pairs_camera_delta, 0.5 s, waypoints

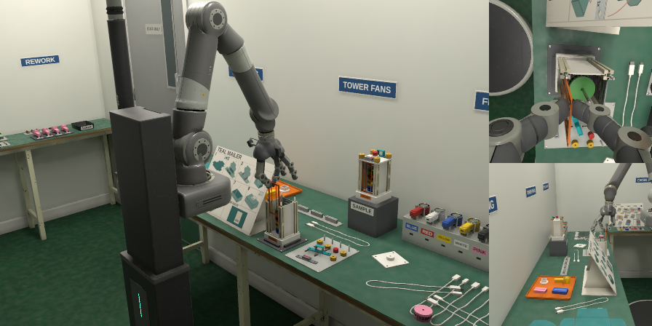R 99 71 1830, 11 91 39, 76 -33 56, 0, tips 0 -12 176, 30 94 176, 0 8 178, -30 95 176. Base. Camera 881, -4 -95 -31

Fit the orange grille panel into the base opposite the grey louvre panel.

position x=+3 y=+62 z=+20 rotation rx=+0.1 ry=+0.0 rz=-0.2 thumb thumb_x=+0 thumb_y=+6 thumb_z=-3 index index_x=+0 index_y=+0 index_z=+0 middle middle_x=+0 middle_y=-12 middle_z=-5 ring ring_x=+0 ring_y=+0 ring_z=+0 | base forward=+0 left=+0 turn_left=+0.0
